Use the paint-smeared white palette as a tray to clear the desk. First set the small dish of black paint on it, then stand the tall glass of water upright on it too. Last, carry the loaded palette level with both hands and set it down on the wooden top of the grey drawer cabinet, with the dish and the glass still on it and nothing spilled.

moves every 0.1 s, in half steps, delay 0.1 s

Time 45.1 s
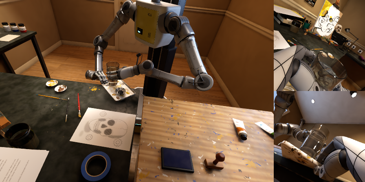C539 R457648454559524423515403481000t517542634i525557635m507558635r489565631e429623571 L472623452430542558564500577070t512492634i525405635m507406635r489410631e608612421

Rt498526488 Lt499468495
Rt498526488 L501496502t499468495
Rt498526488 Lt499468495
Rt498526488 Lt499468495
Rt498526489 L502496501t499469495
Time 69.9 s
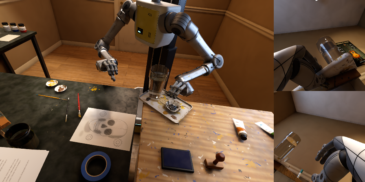C539 R474606417537525410509403477034t514526634i525575635m506576636r489576631e435624552 L552611386442515420507599513000t517458634i522445634m507443635r490444631e647611487

R474492517498508501500 L507498504498470501500t495461479e450554561
L509498504498468501500t495461479
L509498504500468500500t495461479
L509496504500470500500t495462479
L509496504500470500500t494462479
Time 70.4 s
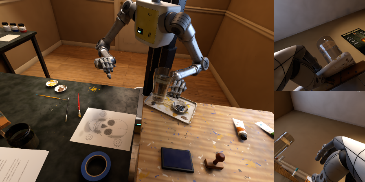C539 R472605418535524409509403478034t514526634i525575635m506576636r489576631e436626554 L555611386463514408505599513000t517458634i522444634m507443635r490444631e633624502

L509496504500470500500t494462479e443536534
L507498504500472500500t494461479e462524519
L505498503498478501500t494461479
R501498504 L505498503498482501500t494461479e482512501
L505498503500486500500t494461479e494504493
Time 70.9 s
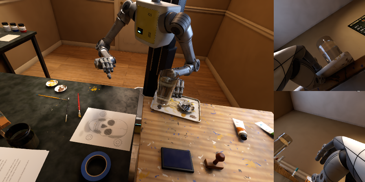C539 R472605419535524409509403478034t514526634i525575635m506576636r489576631e436626554 L558611386484513402502599513000t517458634i522445634m507443635r490444631e624630507

Lt494461479
L502496501500496500500t494461479
Lt494461479
Lt494461479
Lt494461479
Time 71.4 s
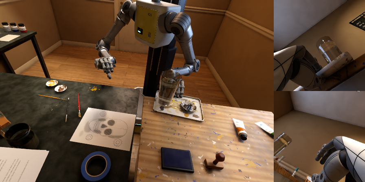C539 R472605419535524409509403478034t514526634i525575635m506576636r489576631e436626554 L558611385486514402502599513000t517458634i522445634m507444635r490444631e624630506

Lt494461479
Lt494461479
Lt494461479
R499496504 Lt494461479
Lt494461479
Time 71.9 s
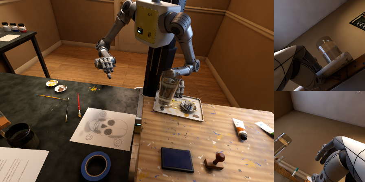C539 R472605419535524409509403478034t514526634i525575635m506576636r489576631e436626555 L558611385486514402502599513000t517458634i522445634m507444635r490444631e624630506

Lt494461479
Lt494461479
Lt497463481
L501498502t496481493i500508497m499504498r500504498
Lt500501500i500499500m500499500r500499500
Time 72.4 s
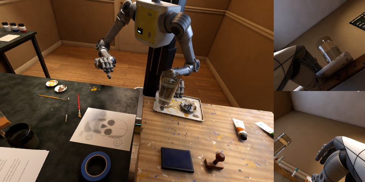C539 R472605419535524409509403478034t514526634i525575635m506576636r489576631e436626555 L558611385486513402502599513000t517459634i523444635m506443635r490444631e624630506

hold
L501500502r500499500
Lt500500499i500499500m500499500r500499500
Li500499500m500498500r500498500
Lt499504500i500495500m500493500r500494500
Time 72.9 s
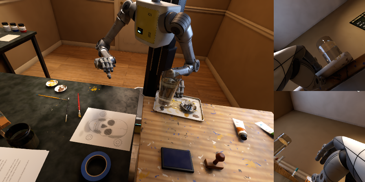C539 R472605419535524409509403478034t514526634i525575635m506576636r489576631e436626555 L558612385487514402502599513004t517461633i523442635m507441635r490442631e623630506

Lt499508500i500489500m500490500r500490500
Lt498510500i501485500m500488500r500490500
Lt498511500i502486500m500488500r499489500
Lt498510500i502488500m500489500r499488501
Lt498511500i501490500m500489500r499487501
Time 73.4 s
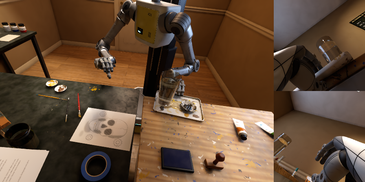C539 R472605419535524409509403478034t514526634i525575635m506576636r489576631e436626555 L558612385487514402502599513036t514475634i525423635m507423635r489425631e623630506

Lt498511500i500489500m500489500r500487500
Lm500492500r500490500
Lm500495500
hold
hold
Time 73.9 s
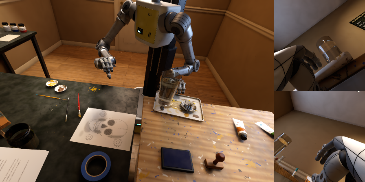C539 R472605419535524409509403478034t514526634i525575635m506576636r489576631e436626555 L558612385487514402502599513055t513485634i524414635m507414635r489413631e623630506

Li501500501
L501498504
L502498508500502500500e512494497
L504498522500510500500
L508496537500520500500
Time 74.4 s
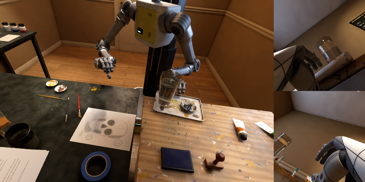C539 R472605419535524409509403478034t514526634i525575635m506576636r489576631e436626555 L558612387484514402502599514055t513485634i525414636m507413635r489413631e626628506

L510496545500524500500
L510498539500522500500
L507498525498514501500
hold
hold
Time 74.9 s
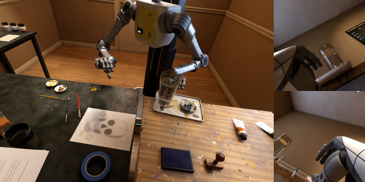C539 R472605419535524409509403478034t514526634i525575635m506576636r489576631e436626555 L560611395470513406504599513055t513485634i525414636m507413635r489413631e637619508

hold
hold
hold
hold
L499498504
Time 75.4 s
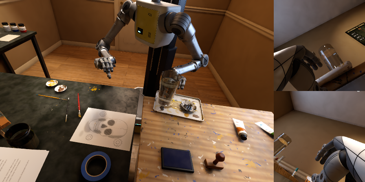C539 R472605419535524409509403478034t514526634i525575635m506576636r489576631e436626555 L560611395470513406504599513055t513485634i525414636m507413635r489413631e637619508

hold
hold
hold
L497502505502502499500t499504500i500496500m500496500r500496500
L492504508504506499500t499507500i500492500m500493500r500493500
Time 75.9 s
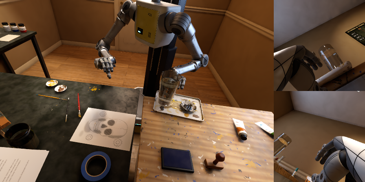C539 R472605419535524409509403478034t514526634i525575635m506576636r489576631e436626555 L559612395469514406504599513057t513486634i525413636m507413635r489412632e637619508

L485508514507510496500t498510500i500490500m500490500r500490500
L478512518509514495500t498511500i500489500m500489500r500489500
L475514521511516495500
L473516524511516495500t499504500
L473516524511518495500
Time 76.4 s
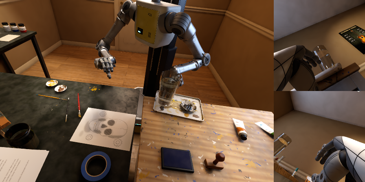C539 R472605419535524409509403478034t514526634i525575635m506576636r489576631e436626555 L553616400459524412511597521083t511499634i525399636m507399635r489399632e640616508

L473516522511518495500
L472516520511518495500e519484485
L474514519511516495500
L481510513507514496500
L489506505505508497500
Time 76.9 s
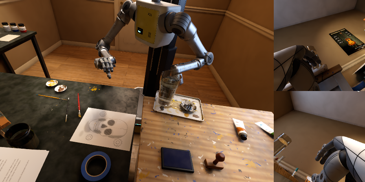C539 R472605419535524409509403478034t514526634i525575635m506576636r489576631e436626555 L546621404448533421518595527083t511499634i525399636m507399635r489398632e644612506

L493502496
L496498493
L499498490500502500500
L499498490
L499498488
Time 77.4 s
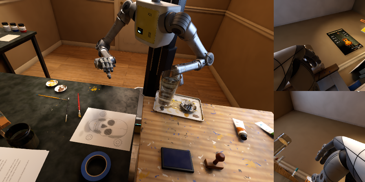C539 R472605419535524409509403478034t514526634i525575635m506576636r489576631e436626555 L545621402447534422519594528083t511499634i525399636m507399635r489398632e644613503

L499498488500498500500
L499498482
L498498476502496499500
L496498470501494498500
L496498468501494498500
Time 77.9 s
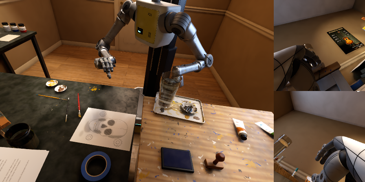C539 R472605419535524409509403478034t514526634i525575635m506576636r489576631e436626555 L544621395450535420518594529083t511499634i525399636m507399635r489399631e641617500

L495498466502494499500
L495498466502494499500
L496498468504494499500r499500500
L497498472m499500501
L498498478501496498500
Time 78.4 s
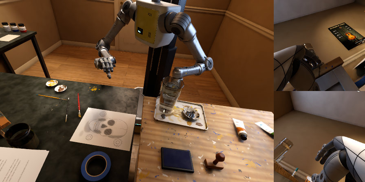C539 R472605419535524409509403478034t514526634i525575635m506576636r489576631e436626555 L543621387454536419518593532083t511499634i525399636m507399635r489399631e640619491

L498498486
L500498494
hold
Lm499500500
hold
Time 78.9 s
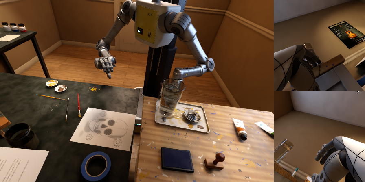C539 R472605419535524409509403478034t514526634i525575635m506576636r489576631e436626555 L543621385455537419518593532083t511499634i525399636m507400636r488399631e640618488

L501498502
L502498508502502499500
L507496517500506500500
L519492532501514502500
L533488545499520502500m501500500e519476561
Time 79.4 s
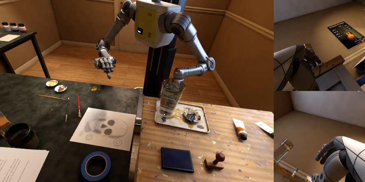C539 R472605419535524409509403478034t514526634i525575635m506576636r489576631e436626555 L545620388451537421519593532083t511499634i525399636m506400636r488399631e642616492

L550488553499526502500e544442548
L561486556498530501500e580394503
L561484556497530503500e597358459
L557484551497530503500e582356445
L542486540497524503500e550394455
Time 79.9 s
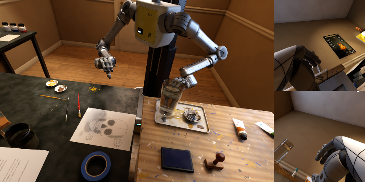C539 R472605419535524409509403478034t514526634i525575635m506576636r489576631e436626555 L558617402433535435525594525083t511499634i525399636m507400636r488399631e661589492

L526492528497516503500e525438470
L512494515e510472483
Le504488491
hold
hold
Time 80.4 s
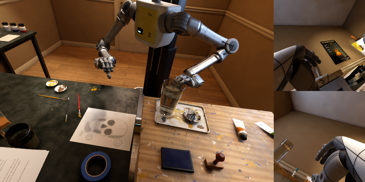C539 R472605419535524409509403478034t514526634i525575635m506576636r489576631e436625555 L562616405428534439526594522083t511499634i525399636m507400636r488399631e664580488

hold
hold
hold
hold
hold
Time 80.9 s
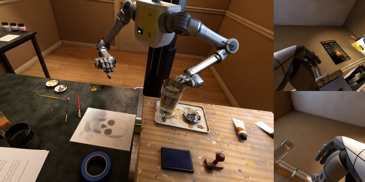C539 R472605419535524409509403478034t514526634i525575635m506576636r489576631e436625555 L562616405428534439526594522083t511499634i525399636m507400636r488399631e664580488

hold
hold
hold
hold
hold
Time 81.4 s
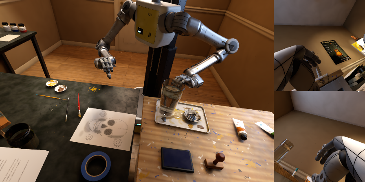C539 R472605419535524409509403478034t514526634i525575635m506576636r489576631e436625555 L562616405428534439526594522083t511499634i525399636m507400636r488399631e664580488

hold
hold
hold
hold
hold
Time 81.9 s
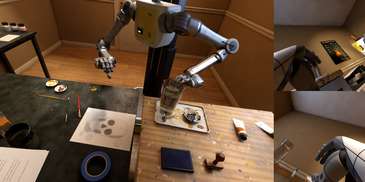C539 R472605419535524409509403478034t514526634i525575635m506576636r489576631e436625555 L562616405428534439526594522083t511499634i525399636m507400636r488399631e664580488

done
